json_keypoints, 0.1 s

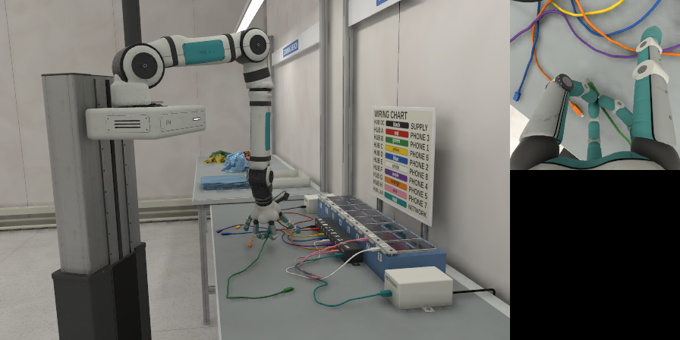R 321 371 892, 0 39 -92, -1 -92 -39, 7, tips 0 -9 130, 97 -32 142, 9 9 132, -9 9 132, -94 -31 143. Base. Camera 685 -1062 1366, -27 95 -16, 96 27 -3
{"arm": {"points": [319.9, 324.2, 1002.3, 320.7, 383.4, 897.1, 320.3, 358.7, 886.6], "thumb": [0.0, -8.9, 130.0], "index": [97.2, -31.5, 141.8], "middle": [9.1, 9.3, 132.1], "ring": [-8.8, 8.9, 132.4], "little": [-93.7, -30.5, 142.7]}, "base": [0.0, 0.0, 0.000]}

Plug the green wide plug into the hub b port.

{"arm": {"points": [320.2, 324.5, 1002.1, 321.0, 380.6, 895.6, 320.7, 362.1, 887.8], "thumb": [0.0, -9.3, 130.3], "index": [101.6, -32.9, 138.5], "middle": [6.7, 9.0, 130.8], "ring": [-5.1, 7.2, 130.3], "little": [-94.3, -30.6, 143.0]}, "base": [-15.3, 36.3, 0.000]}
